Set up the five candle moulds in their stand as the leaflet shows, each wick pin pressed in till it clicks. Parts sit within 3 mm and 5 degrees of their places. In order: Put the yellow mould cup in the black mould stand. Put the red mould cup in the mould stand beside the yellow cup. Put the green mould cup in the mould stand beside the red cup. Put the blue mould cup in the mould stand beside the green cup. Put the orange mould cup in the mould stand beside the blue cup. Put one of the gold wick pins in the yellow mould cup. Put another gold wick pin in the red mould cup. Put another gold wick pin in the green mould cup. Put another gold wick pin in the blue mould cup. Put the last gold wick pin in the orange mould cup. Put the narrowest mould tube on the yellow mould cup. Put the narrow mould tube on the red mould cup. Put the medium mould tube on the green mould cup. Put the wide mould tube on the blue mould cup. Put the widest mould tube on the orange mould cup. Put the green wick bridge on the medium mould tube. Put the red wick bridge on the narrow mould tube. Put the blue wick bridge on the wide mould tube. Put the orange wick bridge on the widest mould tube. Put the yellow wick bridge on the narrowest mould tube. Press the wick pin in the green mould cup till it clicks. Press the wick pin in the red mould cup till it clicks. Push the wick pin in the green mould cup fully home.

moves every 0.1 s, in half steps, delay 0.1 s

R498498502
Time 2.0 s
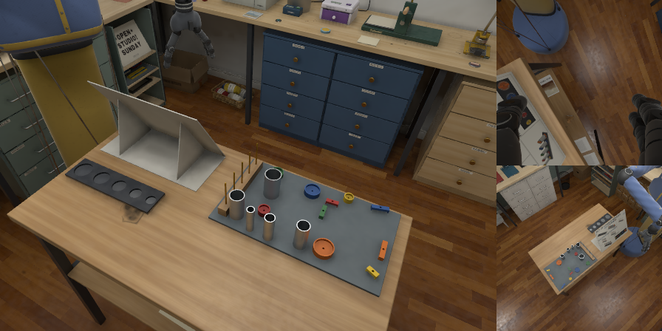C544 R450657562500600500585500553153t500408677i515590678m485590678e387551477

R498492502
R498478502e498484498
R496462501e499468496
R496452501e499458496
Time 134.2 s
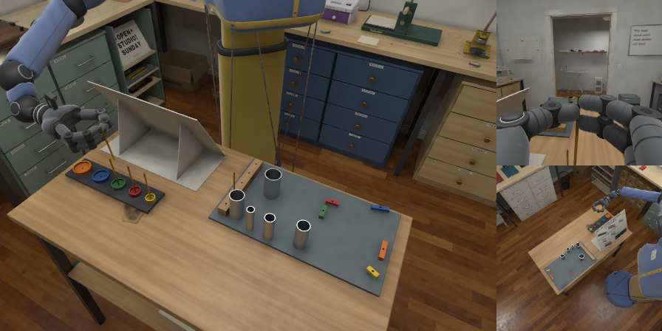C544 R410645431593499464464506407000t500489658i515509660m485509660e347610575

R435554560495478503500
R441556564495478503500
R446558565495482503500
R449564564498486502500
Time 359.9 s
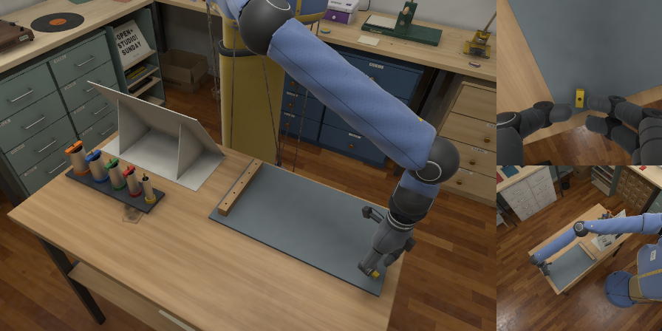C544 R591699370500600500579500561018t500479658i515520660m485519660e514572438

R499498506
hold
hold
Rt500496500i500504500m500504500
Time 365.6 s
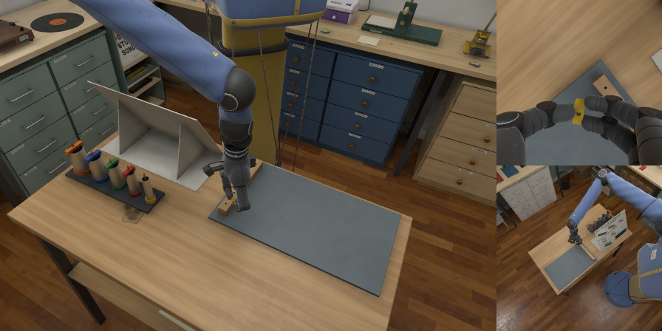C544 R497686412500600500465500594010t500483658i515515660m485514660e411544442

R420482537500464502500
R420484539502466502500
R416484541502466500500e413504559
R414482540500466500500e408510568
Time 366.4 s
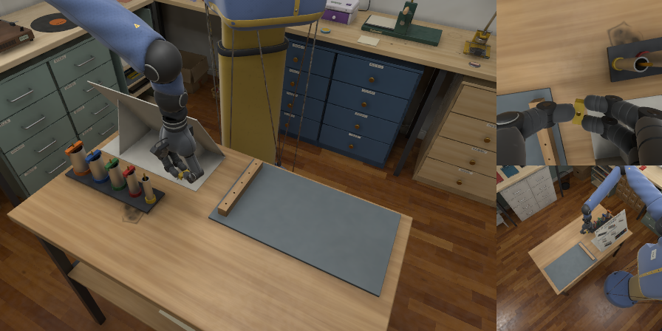C544 R458679429501600499422501563010t500483658i515515660m485514660e374541468

R413486542502476502500e426522585
R422484538500480502500
R437492530500486502500
R459496519500492502500
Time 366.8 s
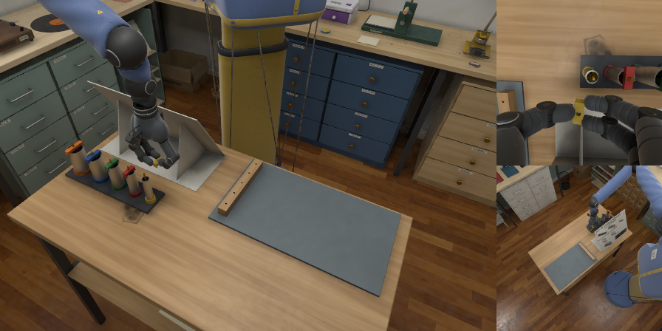C544 R440676437501600500412501548010t500483658i515515660m485514660e358544487

R482498512
hold
hold
hold
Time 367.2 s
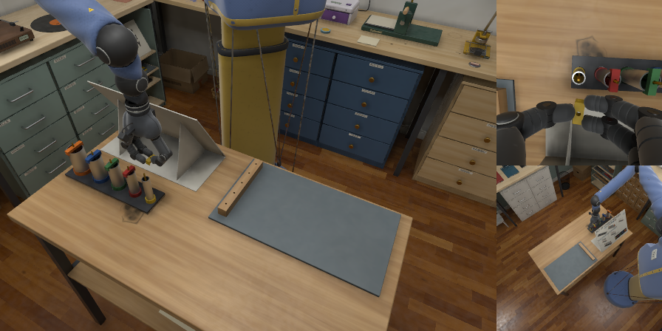C544 R436676438500600500411500546010t500483658i515515660m485514660e354544493

hold
hold
R502496502500498500500
hold
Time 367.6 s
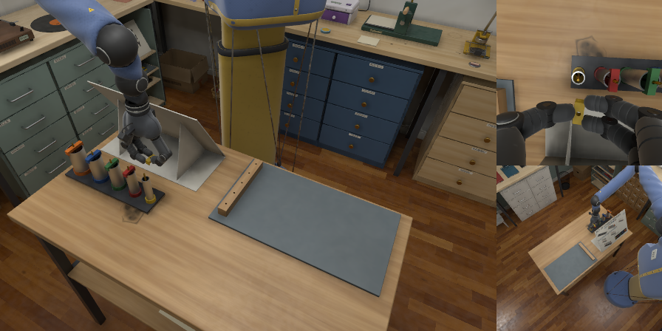C544 R435676439500600500411500546010t500483658i515515660m485514660e354544493

R504496503500500500500
hold
hold
R493502481497498495500
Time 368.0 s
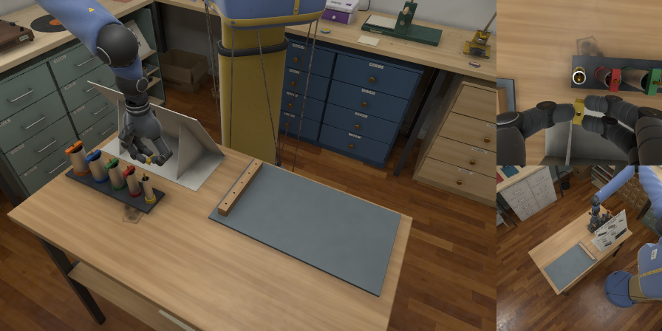C544 R436676439500600500411500545010t500483658i515515660m485514660e354544493

R483506461495496489500
R481508459495496489500
R484506468495496491500
R492506483495498493500
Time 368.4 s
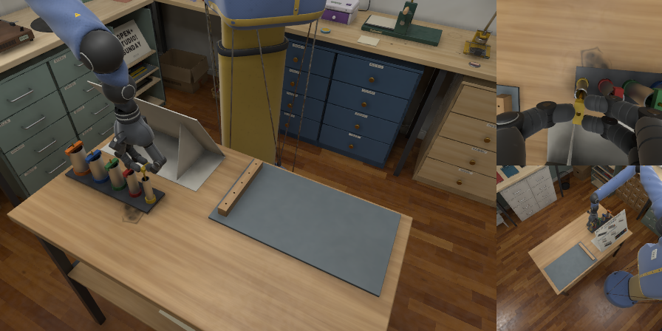C544 R433678431506600498410507543010t500483658i515515660m485514660e353545495

R499506494
R502504502
R504498503
hold
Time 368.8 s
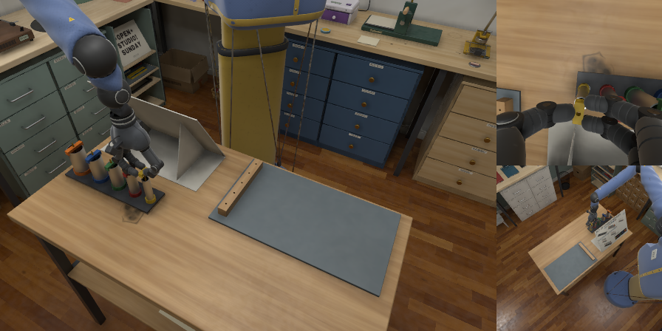C544 R432680429509600496410509542010t500483658i515515660m485514660e352546497

R502496502
hold
R502498502
R500500502
R500502502
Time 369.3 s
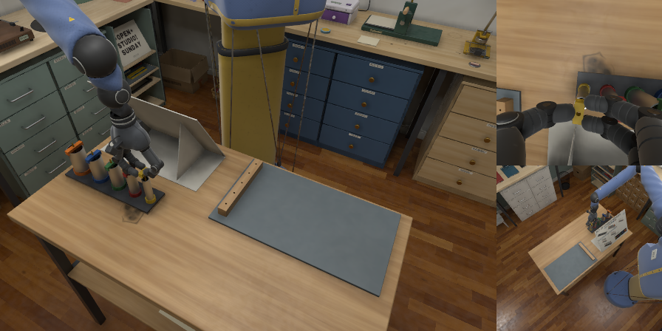C544 R432680429509600496410510542010t500483658i515515660m485514660e352546497

R502504502
R502504502
R502504502
hold
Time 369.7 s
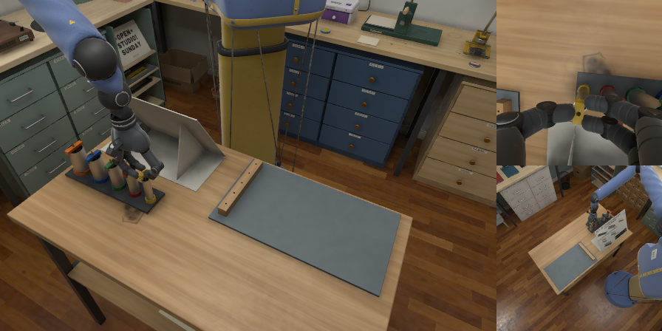C544 R432681429509600496410510542010t500483658i515515660m485514660e352546496

hold
hold
R501508504
R499518506
R499518504
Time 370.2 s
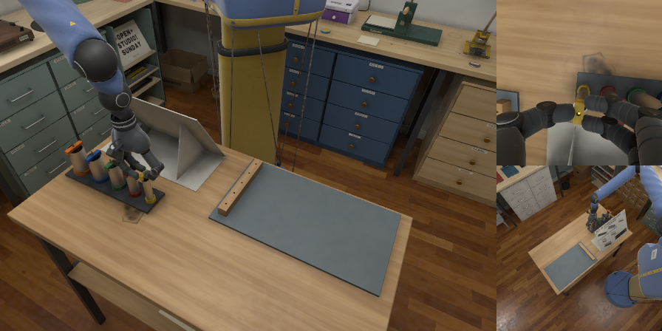C544 R432682429509600496410510542010t500483658i515515660m485514660e352546496

R502510502
R502504502
hold
hold
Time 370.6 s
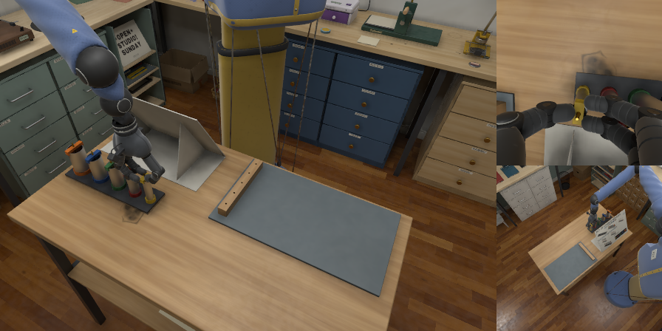C544 R432686429509600496410510542010t500483658i515515660m485514659e353547495

Rt500503499m500499500
Rt500501500i500499500
R501496504t500499500i500501500m500501500
Rt500498500i500502500m500502500
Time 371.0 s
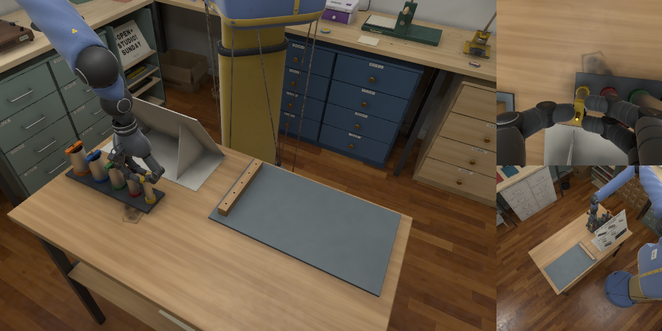C544 R432686429509600496410510542010t500482659i515516660m485514659e353547495

Rt500497499i500504500m500504500
Rm500503500
Ri500502500
hold
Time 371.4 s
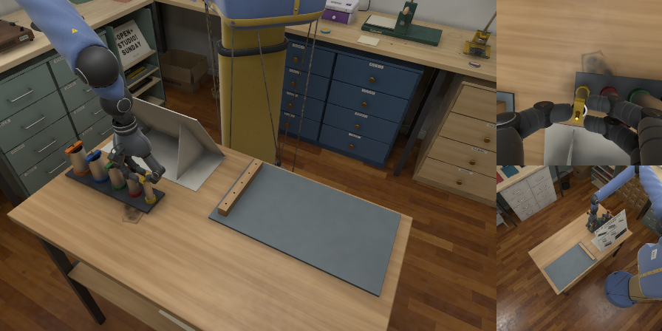C544 R432686429509600496410510542017t500479658i515519660m485517660e352547495

hold
hold
hold
R502496502m500501500
R502492502
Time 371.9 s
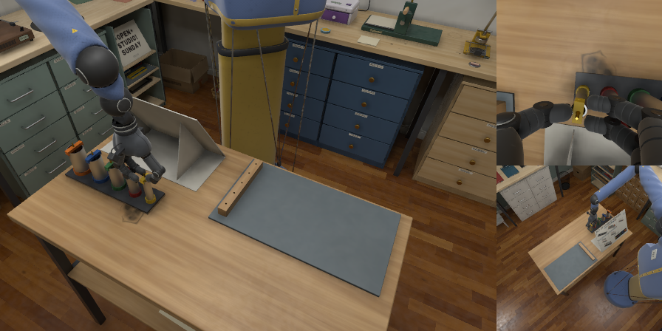C544 R432686429509600496410510542017t500479658i515519660m485518660e352547495

R502478502
R499462504
R493448507500504500500m500501500
R484442514502510502500t500500501
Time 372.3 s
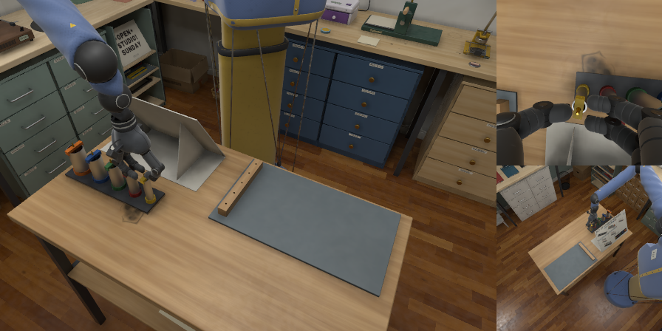C544 R431682429509600496410510542018t500479658i515519660m485518660e351547497

R468454524504522503500
R455472530504530503500
R453486532503534505500
R458490528505536505500
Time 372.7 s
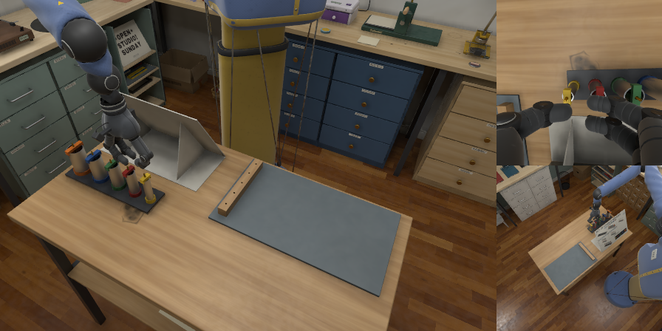C544 R424672434507600496417508555018t500479659i515519660m485519660e346546507

R460492527505534505500
R458492528505534505500
R458492528503532505500
R458492528503530505500
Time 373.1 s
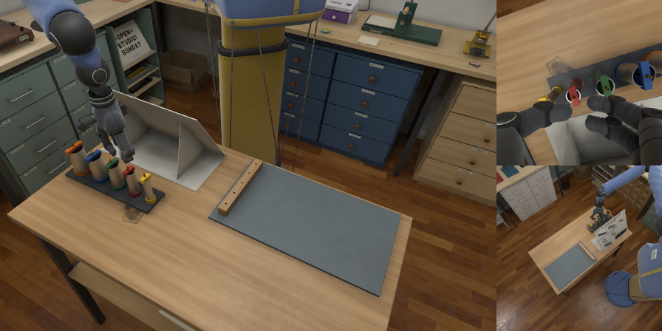C544 R414671439503600498435503576018t500479659i515519660m485519660e343546515

R462492527503524505500
R466494524502518502500
R482496514
hold
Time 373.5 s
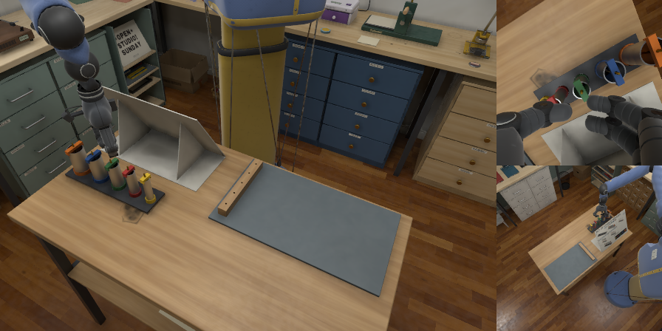C544 R405670445501600499451501587018t500479659i515519660m485519660e339547523

R504496503
hold
Rt500505505i500493502m500493502
Rt500507506
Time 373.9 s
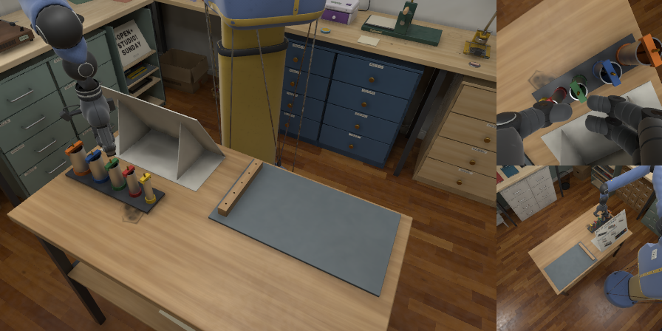C544 R405670445501600500451501587018t500479659i515519660m485519660e339547523

Rt500508505i500493502m500493502
Rt500508502i500493502m500498503
Rt500506502i500493502m500501504
Rt500503501i500493501m500502504
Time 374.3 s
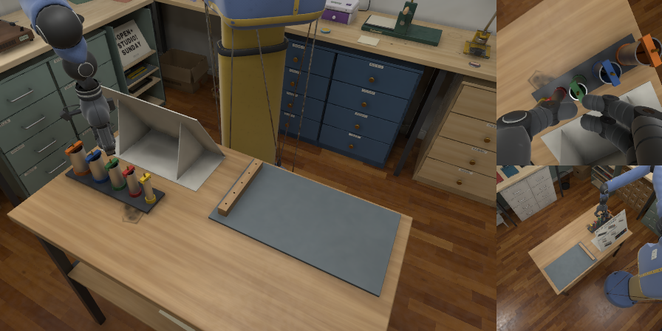C544 R404670445501600500451501587003t500487665i515512663m485513663e339547524

Rt500501502i500496502m500503504
Rt500499502i500499503m500504504
Ri500502504m500504504
Ri500503504m500504504
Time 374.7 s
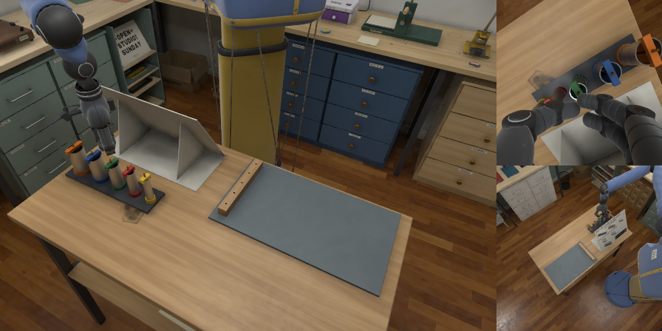C544 R404670445500600500451500587000t500489668i515507667m485517669e339547523

Ri500503504m500504504
Ri500504504m500504504
Rt500500501i500504504m500504504
Rt500498503i500504504m500505504
Rt500496504i500504503m500505503
Rt500495505i500504504m500504503
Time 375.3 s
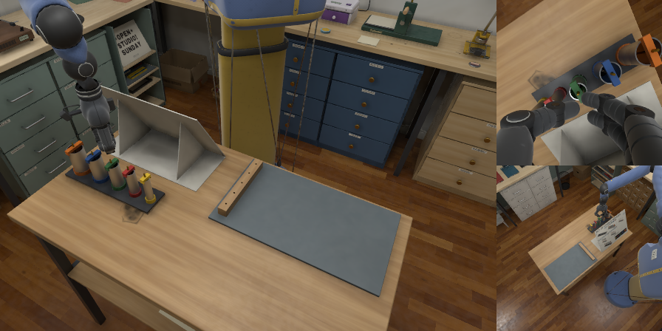C544 R404670445500600500451500587009t500488670i515513674m485525676e339547523

Rt500494505i500504504
Rt500495504i500504503m500501501
Ri500502501
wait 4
R500512500
R500528498
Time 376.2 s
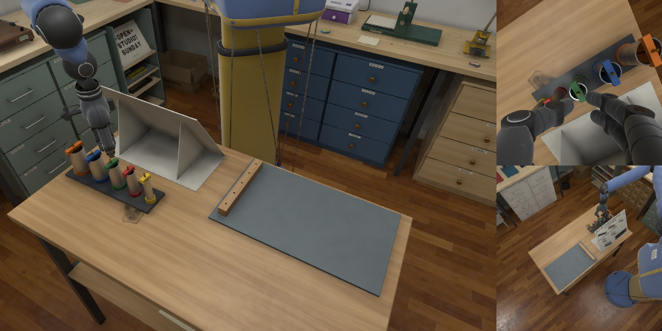C544 R404670445500600500451500587021t500480676i515519678m485528678e339547523

R500532498
R500526500
R502518500
R501512504
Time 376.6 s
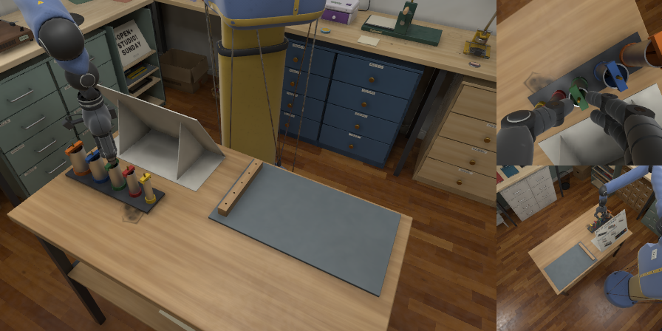C544 R404677444500600500451500587021t500480676i515519678m485528678e340547520

R501506504
hold
hold
hold
R504496503
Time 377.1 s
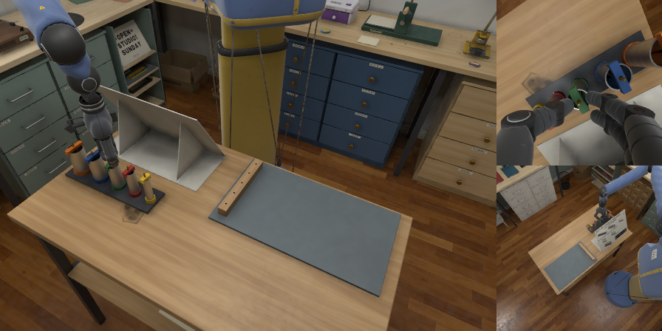C544 R404679444501600500451500587021t500480676i515519678m485528678e340548520

R506496503
R506496503
hold
hold
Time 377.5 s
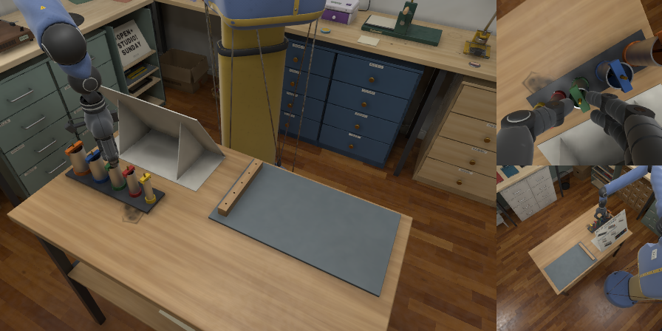C544 R405679444500600500451500587021t500480676i515519678m485528678e341548520

Rt500512498i500488497
hold
Ri500489498
Ri500495499
Rt500505499i500493499
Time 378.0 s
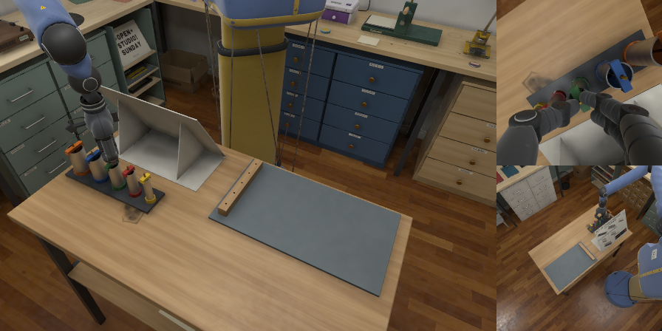C544 R405679444501600500451500587006t500490675i515509676m485528678e341548520

Rt500506498i500491497
R502498502t500508497i500489496
Rt500508497i500488495
Rt500508496i500487493
Rt500508496
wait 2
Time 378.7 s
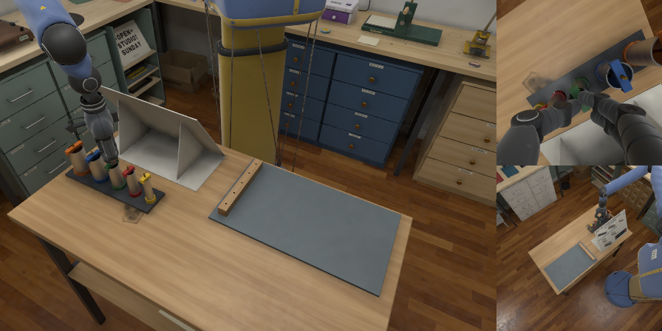C544 R405679444500600500451500587003t500492675i515506676m485528678e341548519

Rt500489502i500512504
Rt500486502i500514504
Rt500486502i500515505
Ri500516505
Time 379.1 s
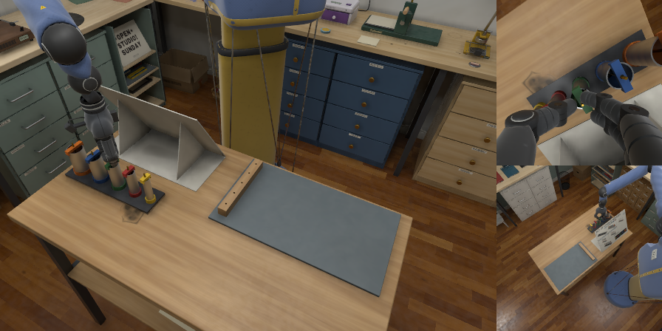C544 R405679444500600500451501587016t500482676i515512677m485528678e341548519

Rt500501500i500517505
Rt500504500i500517505m500499499
Ri500515504
Ri500496499
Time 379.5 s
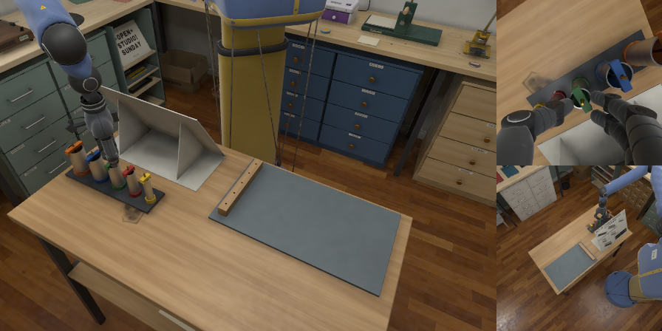C544 R405679444500600500451500587025t500481677i515528682m485528678e341548519

Ri500489497
Ri500488497
hold
Ri500496499
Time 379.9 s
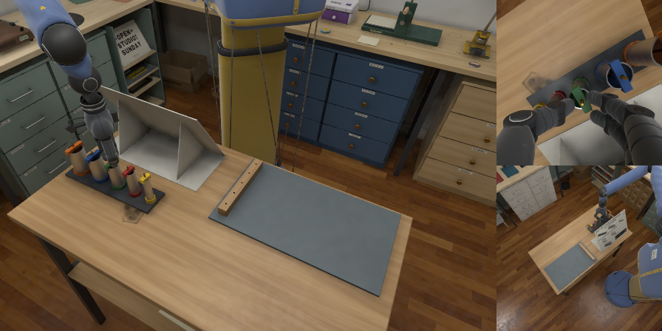C544 R405679444500600500451500587019t500482677i515519679m485528678e341548519

Ri500498499
R501498504
R503498508
R503498510
R503498508
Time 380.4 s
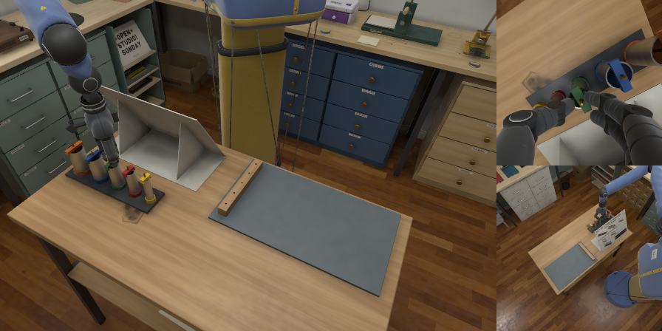C544 R405679445501600500451500587018t500482677i515517678m485528678e341548520

hold
hold
hold
Rt500502500i500498500
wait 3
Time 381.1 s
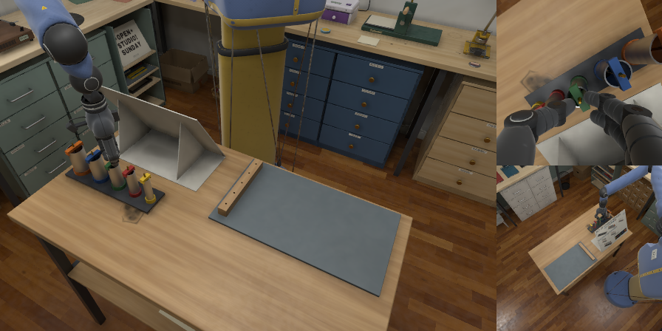C544 R405679446501600500451500587016t500484677i515515678m485528678e340548520

hold
hold
hold
hold
hold
Rt500504500i500496500
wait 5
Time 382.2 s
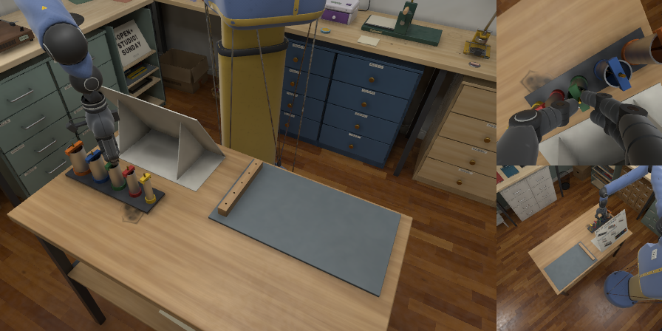C544 R405679446501600500451500587009t500488677i515511678m485528678e340548520

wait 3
Rt500502499i500497499
hold
Rt500502499
Rt500502499i500497498
Rt500504498i500496497
Rt500505498i500495496
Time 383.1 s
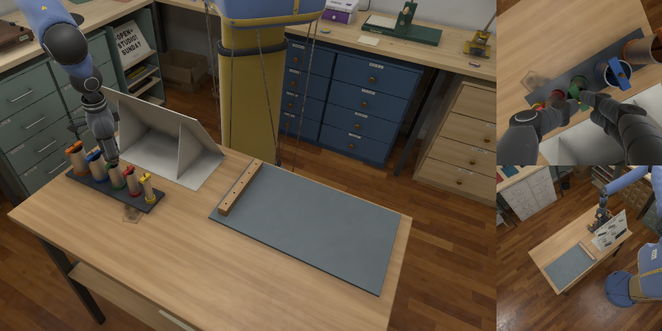C544 R405679446501600500451500587008t500489676i515509678m485528678e340548520

Rt500505497i500495496
Rt500505498i500494497
Rt500505498i500492497
Rt500504499i500490497
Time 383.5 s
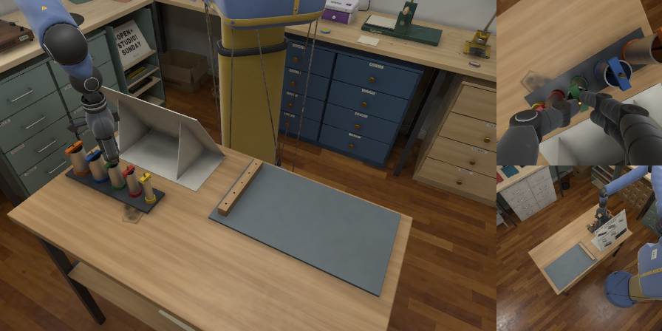C544 R405679446501600500451500587006t500491675i515510676m485528678e340548520

Rt500503500i500490498
Rt500502500i500490498
Rt500502500i500490498
hold
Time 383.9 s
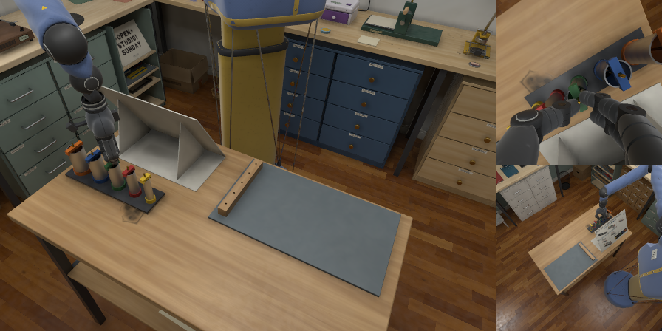C544 R405679446500600500451500587006t500489676i515508677m485528678e340548520

Rt500503498i500492496
Rt500504497i500495496
Rt500505496i500499497
R501494504t500506496i500501498
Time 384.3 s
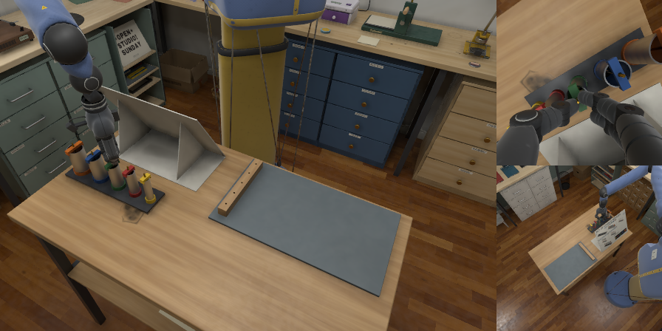C544 R405679446500600500451500587007t500488676i515507677m485528678e340548520

R501490504t500506497i500500498
R502486502i500498497
R502488502t500504500i500496498
Rt500501502i500493498
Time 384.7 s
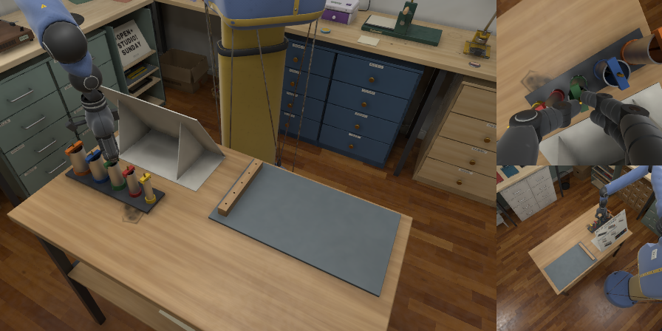C544 R405678446500600500451500587005t500492674i515511676m485528678e340548521

Rt500499503i500491499
Rt500496503i500492500
Rt500496502i500492500
hold
